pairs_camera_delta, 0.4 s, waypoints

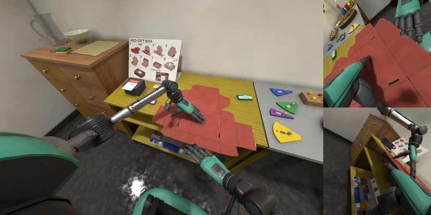R 173 275 492, -10 46 88, -57 -75 33, 96, tips 15 -12 123, 27 143 97, 4 153 102, -18 145 98, -37 123 86. L 118 62 611, -7 62 78, -96 -25 11, 96, tips 15 15 122, 27 -146 94, 5 -159 95, -18 -147 95, -39 -125 83. Base. Camera 1223, -8 -67 -74

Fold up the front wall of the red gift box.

R: position x=+2 y=-48 z=-23 rotation rx=-0.3 ry=+0.8 rz=+0.5 thumb thumb_x=+0 thumb_y=+0 thumb_z=+0 index index_x=+1 index_y=-1 index_z=+0 middle middle_x=+0 middle_y=-1 middle_z=+1 ring ring_x=+0 ring_y=+0 ring_z=+0 little little_x=-3 little_y=+2 little_z=-2 | L: position x=-2 y=+11 z=+11 rotation rx=-0.6 ry=-1.0 rz=+1.0 thumb thumb_x=+0 thumb_y=-3 thumb_z=+1 index index_x=+0 index_y=+0 index_z=+0 middle middle_x=-1 middle_y=+1 middle_z=+2 ring ring_x=+0 ring_y=-4 ring_z=-5 little little_x=+0 little_y=-1 little_z=-1 | base forward=+0 left=+0 turn_left=+0.0
